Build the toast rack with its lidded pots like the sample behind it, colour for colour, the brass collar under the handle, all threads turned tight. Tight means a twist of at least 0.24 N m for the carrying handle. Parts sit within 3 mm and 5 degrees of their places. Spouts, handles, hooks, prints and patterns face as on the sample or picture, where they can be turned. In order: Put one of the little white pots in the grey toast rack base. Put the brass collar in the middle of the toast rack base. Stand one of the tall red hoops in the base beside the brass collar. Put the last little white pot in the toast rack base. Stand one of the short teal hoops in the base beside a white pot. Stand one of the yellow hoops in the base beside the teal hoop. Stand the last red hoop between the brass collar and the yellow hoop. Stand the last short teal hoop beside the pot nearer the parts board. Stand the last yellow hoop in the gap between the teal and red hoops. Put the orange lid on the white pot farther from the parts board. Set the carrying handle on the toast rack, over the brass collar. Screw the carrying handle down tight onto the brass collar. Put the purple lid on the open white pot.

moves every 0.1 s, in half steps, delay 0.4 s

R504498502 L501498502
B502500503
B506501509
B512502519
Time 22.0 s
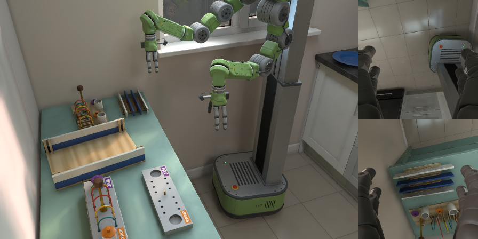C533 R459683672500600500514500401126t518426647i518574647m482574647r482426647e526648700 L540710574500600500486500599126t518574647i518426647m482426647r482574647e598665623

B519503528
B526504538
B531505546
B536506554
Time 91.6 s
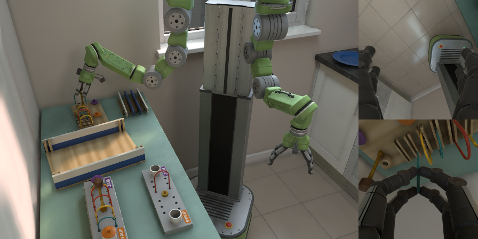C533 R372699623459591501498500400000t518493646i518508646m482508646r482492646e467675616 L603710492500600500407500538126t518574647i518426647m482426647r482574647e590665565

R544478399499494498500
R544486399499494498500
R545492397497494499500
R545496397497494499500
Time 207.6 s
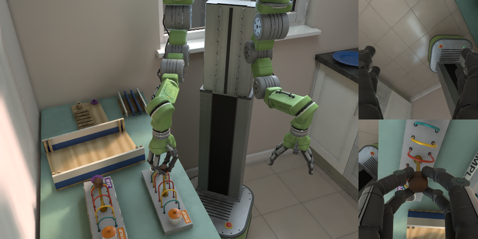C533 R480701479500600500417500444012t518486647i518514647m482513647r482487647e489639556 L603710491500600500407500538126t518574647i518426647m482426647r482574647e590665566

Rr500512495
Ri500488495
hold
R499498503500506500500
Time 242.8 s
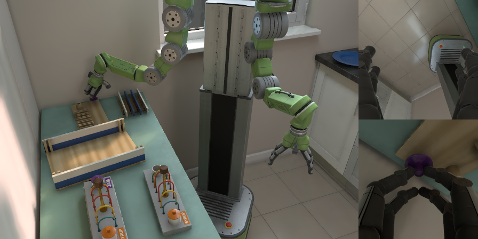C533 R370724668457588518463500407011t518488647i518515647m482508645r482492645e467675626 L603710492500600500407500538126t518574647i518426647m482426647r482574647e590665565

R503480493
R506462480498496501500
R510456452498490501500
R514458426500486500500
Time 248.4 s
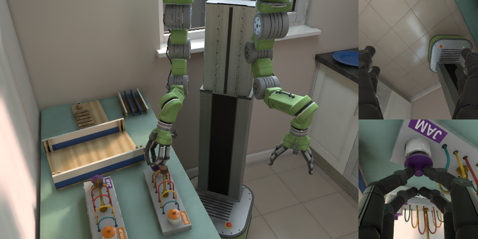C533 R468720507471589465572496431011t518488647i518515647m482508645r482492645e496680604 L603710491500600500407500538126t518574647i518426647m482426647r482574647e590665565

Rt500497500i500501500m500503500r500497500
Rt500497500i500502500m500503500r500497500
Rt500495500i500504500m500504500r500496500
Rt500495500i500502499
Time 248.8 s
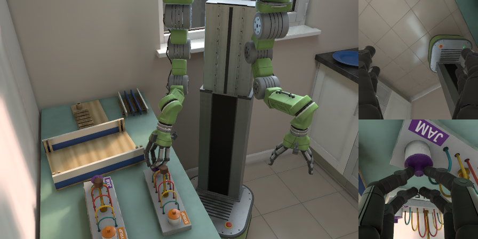C533 R468721507471589465572496431013t518487647i518516647m482509645r482491645e496680604 L603710491500600500407500538126t518574647i518426647m482426647r482574647e590665565

Rt501495501i500499500
Ri500499500
Rt501497501i500499500
hold
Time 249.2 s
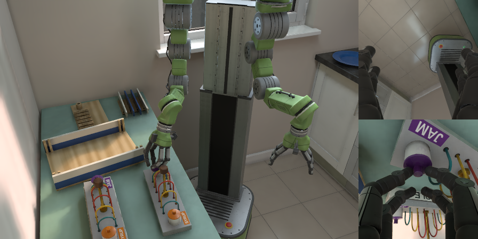C533 R468721507471589465572496431020t518483646i518519647m482513645r482487645e496680604 L603710491500600500407500538126t518574647i518426647m482426647r482574647e590665565

Rt500498501
hold
Rt500499501
R499498503
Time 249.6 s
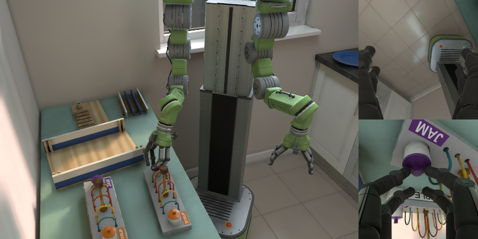C533 R468721507471589465572496431021t519481647i518518647m482514645r482486645e496680604 L603710491500600500407500538126t518574647i518426647m482426647r482574647e590665565

R499488503
R498476501t499500500
R498466501t500501499m500502501r500498501
R503460501497502499500t500502499m500503501r500497501
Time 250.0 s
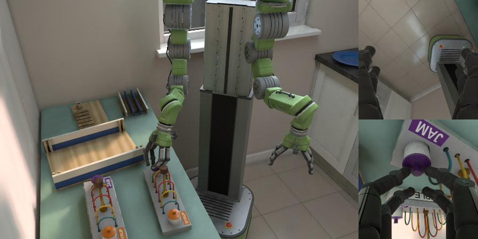C533 R468721507471589465572496431021t519481648i518518647m482514645r482486645e496680604 L603710491500600500407500538126t518574647i518426647m482426647r482574647e590665565

R508456498495506499500m500503501r500497501
R517458494490512499500t500504500i500497500m500499501r500500501
R525466487485518498500t500503499i500497499m500498500r500502500
R532478483480520498500t500507497i500491497m500492497r500508497
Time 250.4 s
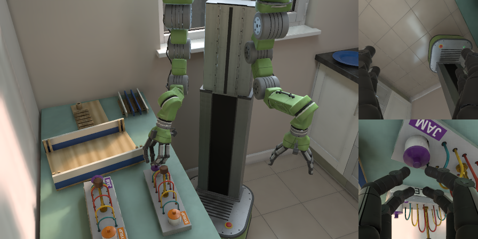C533 R468714507471589464572495430021t518481647i518518647m482515646r482485646e496679603 L603710491500600500407500538126t518574647i518426647m482426647r482574647e590665565

R540486481477522500500t500502500i500499500m500499500r500501500
R543490478476524503500t500503499i500496499m500496499r500504499
R542496477477524505500t500498502i500502502m500503502r500497502
R540500478477522505500t500498501i500502501
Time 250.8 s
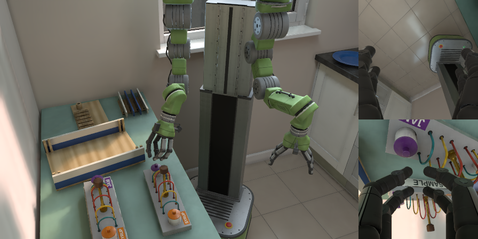C533 R473707504468585459563487423012t518486646i518514645m482513645r482487646e496679602 L603710491500600500407500538126t518574647i518426647m482426647r482574647e590665565

R535510481480518505500
R527520486484514505500
R516534492489510505500
R508542498
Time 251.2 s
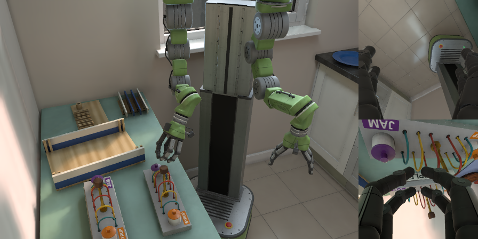C533 R482706498457576452549475417011t518486647i518513646m482513646r482487646e498680602 L603710491500600500407500538126t518574647i518426647m482426647r482574647e590665565

R503528501
hold
hold
hold
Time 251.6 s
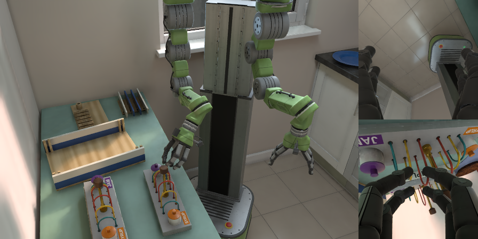C533 R486713495450571449544470415013t518485647i518514646m482514647r482486647e499681601 L603710491500600500407500538126t518574647i518426647m482426647r482574647e590665565

R499510505
R500522507
R499530505
R499528503497498499500
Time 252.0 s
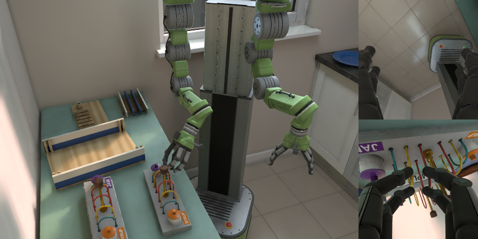C533 R486714495451571449544470415013t518485647i518514646m482514647r482486647e499681602 L603710491500600500407500538126t518574647i518426647m482426647r482574647e590665565

R499526503
R500524504
R499512503
hold
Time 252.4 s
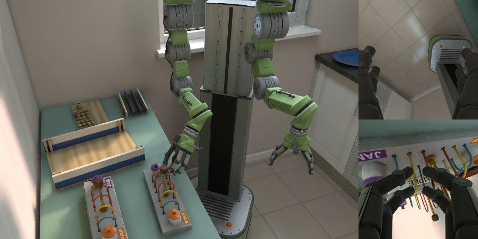C533 R486719496451570449544469416013t518485647i518514646m482514647r482486647e499682603 L603710491500600500407500538126t518574647i518426647m482426647r482574647e590665565

hold
Rt500503500i500498500m500497500r500503500
Rt500505500i500496500m500495500r500505500
Rt500505500i500496500m500495500r500506500
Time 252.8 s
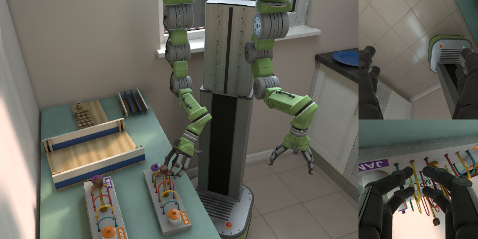C533 R486723496451570448545469416013t518485647i518514646m482514647r482486647e499682604 L603710491500600500407500538126t518574647i518426647m482426647r482574647e590665565

Rt500505500i500495500m500495500r500506500
Rt500505500i500495500m500494500r500506500
Rt500505500i500495500m500499499r500501499
Ri500495500
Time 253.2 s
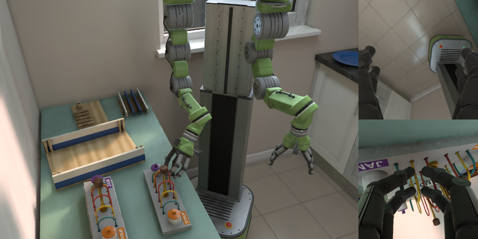C533 R486723496451570448545469416006t518490647i518511646m482510647r482490647e499682604 L603710491500600500407500538126t518574647i518426647m482426647r482574647e590665565

Rt500503498i500496498m500492497r500508497
Ri500496497
hold
hold
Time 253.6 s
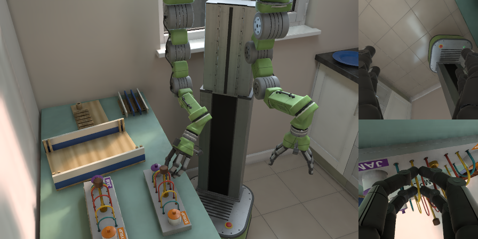C533 R486723496451570448545469416000t518494647i518508647m482510647r482491647e499682604 L603710491500600500407500538126t518574647i518426647m482426647r482574647e590665565

R500500500
R501500497
R502500496
R501500497
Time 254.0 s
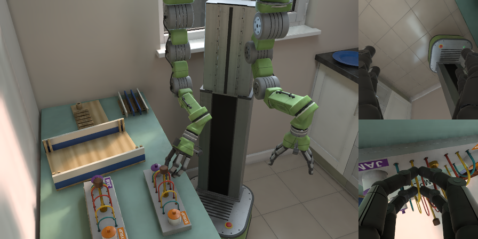C533 R486723496451570448545469416000t518494646i518507646m482509647r482492647e499682604 L603710491500600500407500538126t518574647i518426647m482426647r482574647e590665565

Rt500500499i500499499m500495497r500504497
Rt500495500i500503500m500501498r500499498
Rt500493500i500506500m500504499r500495499
Rt500494501i500505501m500504500r500495500
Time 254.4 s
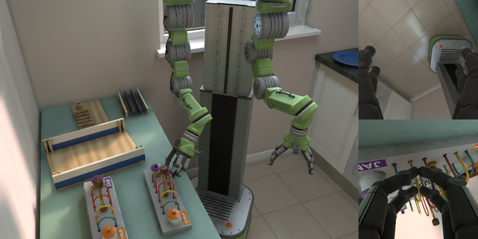C533 R486723495451570448545469416000t518494646i518507646m482509648r482492647e499682603 L603710491500600500407500538126t518574647i518426647m482426647r482574647e590665565

R501498502r500496501
hold
Ri500501500r500499500
hold
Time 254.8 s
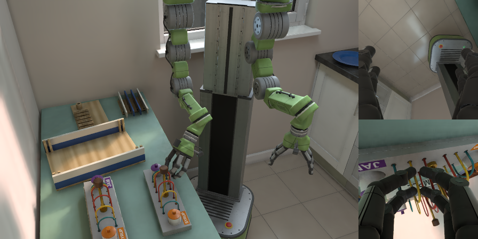C533 R486723495451570448545469416008t518488646i518512646m482512646r482488646e499682603 L603710491500600500407500538126t518574647i518426647m482426647r482574647e590665565

hold
hold
hold
hold
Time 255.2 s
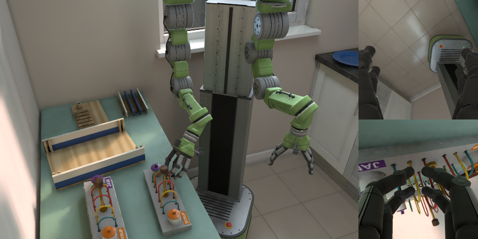C533 R487723495451570448545469416010t518487647i518513646m482513647r482486647e499682602 L603710491500600500407500538126t518574647i518426647m482426647r482574647e590665565

R505490509
R508480514
R508470514
R505460509502502499500
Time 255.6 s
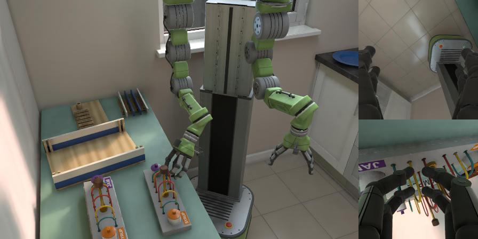C533 R487723495451570448545469416011t518487647i518513646m482513647r482486647e499682602 L603710491500600500407500538126t518574647i518426647m482426647r482574647e590665565

R504444502508504493500
R502430496514506489500t500499500i500501500m500501500r500499500
R502430492521510485500
R502436487525512483500m500501500
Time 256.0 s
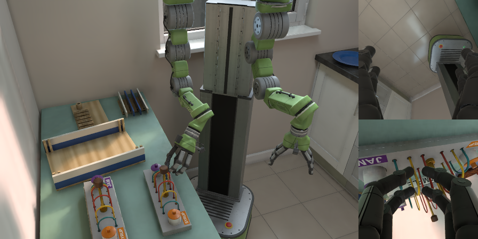C533 R488717497451571449544469416011t518487647i518513646m482513647r482486647e499682603 L603710491500600500407500538126t518574647i518426647m482426647r482574647e590665565

R500442481528510481500
R499446479528510481500
R497452476528508481500
R495462477529506482500
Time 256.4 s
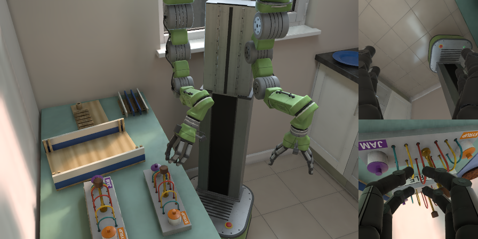C533 R489703496457582462536477410012t518486647i518514646m482514647r482485647e501677591 L603710491500600500407500538126t518574647i518426647m482426647r482574647e590665565

R496478482524506485500
R496496486519504489500
R496520493512502493500
R499534498506500494500
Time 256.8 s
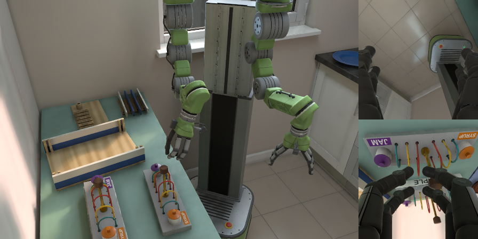C533 R489694491467593482529492404012t518486647i518514646m482514647r482485647e501666572 L603710491500600500407500538126t518574647i518426647m482426647r482574647e590665565

R499526503
hold
R499498503500500500500
hold
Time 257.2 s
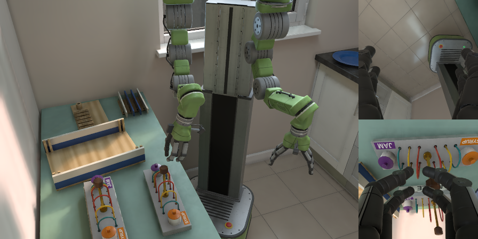C533 R489697489473596493526500404012t518486647i518514646m482514647r482485647e500663566 L603710491500600500407500538126t518574647i518426647m482426647r482574647e590665565

hold
R498516504
R498532504
R498540504
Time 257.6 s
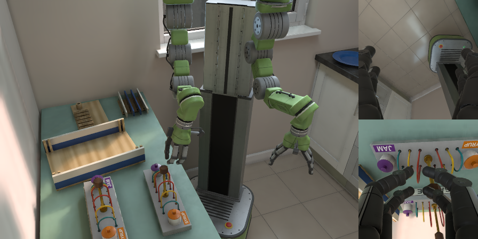C533 R489698489474596493526500404012t518486647i518514646m482514647r482485647e500663566 L603710491500600500407500538126t518574647i518426647m482426647r482574647e590665565

R498540504
R499540505
R499540505
R499538503
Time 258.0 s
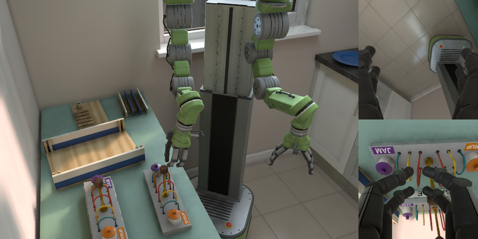C533 R489704489474596493526500404012t518486647i518514646m482514647r482485647e500665567 L603710491500600500407500538126t518574647i518426647m482426647r482574647e590665565

R499532503
R499518503
hold
hold
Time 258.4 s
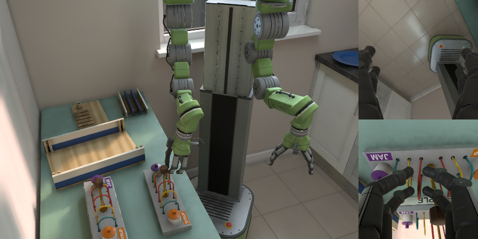C533 R488713489473596493526500404012t518486647i518514646m482514647r482485647e500668569 L603710491500600500407500538126t518574647i518426647m482426647r482574647e590665565

Rt500503500i500498500m500497500r500503500
Rt500506500i500495500m500495500r500505500
Rm500495500r500505500
Rt500506500i500495500m500495500r500505500
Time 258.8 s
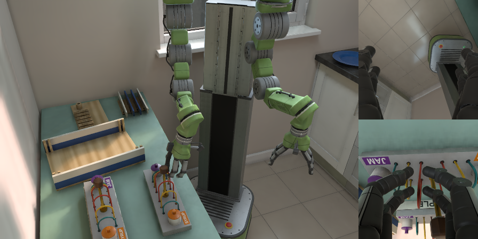C533 R488716489474596493526500404012t518486647i518514646m482514647r482485647e500669569 L603710491500600500407500538126t518574647i518426647m482426647r482574647e590665565

Rt500505500i500495500m500494500r500505500
R499500503500502500500i500495500m500499500r500505500
Rt500502499i500498499m500496498r500503498
Rt500504498i500495498m500493497r500506497
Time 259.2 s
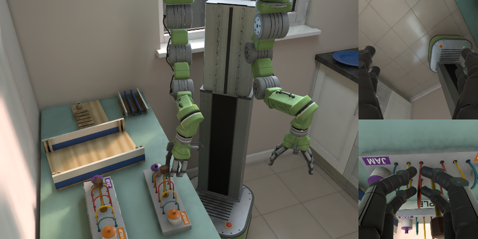C533 R488716489474596493526500404001t518492647i518510647m482510647r482490647e500669569 L603710491500600500407500538126t518574647i518426647m482426647r482574647e590665565

Ri500496497m500493497
Rt500503498
Ri500496498
R499498503
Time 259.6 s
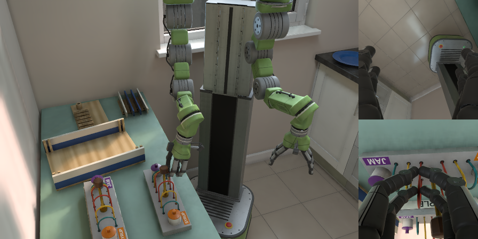C533 R488716489473596493526500403000t518495647i518508647m482509647r482491647e500669569 L603710491500600500407500538126t518574647i518426647m482426647r482574647e590665565

R499498498
R501498495
R501498495
R501498495
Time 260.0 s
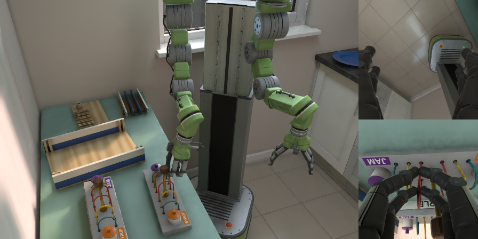C533 R488716489473596493526500403000t518495646i518508646m482509647r482491647e500669569 L603710491500600500407500538126t518574647i518426647m482426647r482574647e590665565

Rt500500499i500498499m500497498r500503498
Rt500495500i500502500m500501499r500498499
Rt500492501i500505501m500504500r500495500
Rm500505500
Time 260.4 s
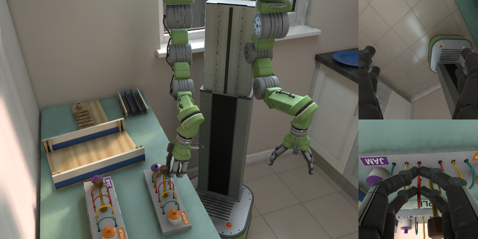C533 R489716487473596493526500403000t518495646i518508646m482509647r482491647e500668568 L603710491500600500407500538126t518574647i518426647m482426647r482574647e590665565

Rt500496500i500504500
Ri500502500m500502500
hold
hold
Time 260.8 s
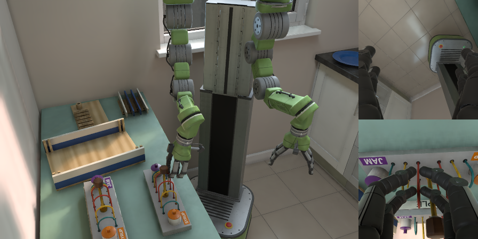C533 R489715487473596493526500403008t518488647i518511647m482512647r482488646e500668568 L603710491500600500407500538126t518574647i518426647m482426647r482574647e590665565

hold
hold
R501498502
R502500499
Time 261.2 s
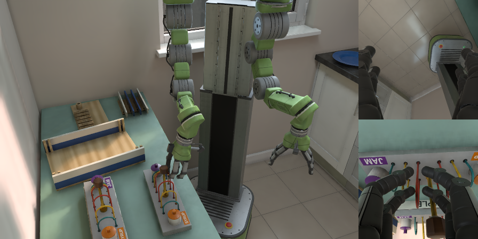C533 R489715487473596493526500403011t518486646i518513647m482514647r482487647e500668568 L603710491500600500407500538126t518574647i518426647m482426647r482574647e590665565

R501500497
hold
hold
hold
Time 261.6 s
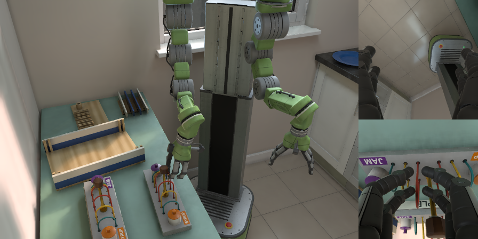C533 R489716487473596493525500403011t518486646i518513647m482514647r482487647e500668567 L603710491500600500407500538126t518574647i518426647m482426647r482574647e590665565

hold
hold
R500488504
R504478507
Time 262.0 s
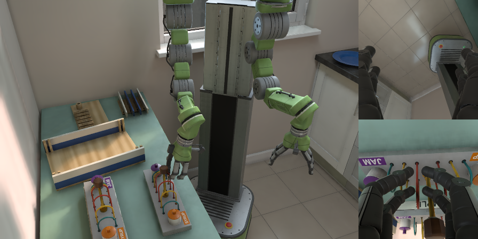C533 R489716486473596493525500403011t518486646i518513647m482514647r482487647e500668567 L603710491500600500407500538126t518574647i518426647m482426647r482574647e590665565

R505470509
R505466509500498500500
R505458516498494501500
R506456525498488504500t500497500i500504500m500503500r500497500
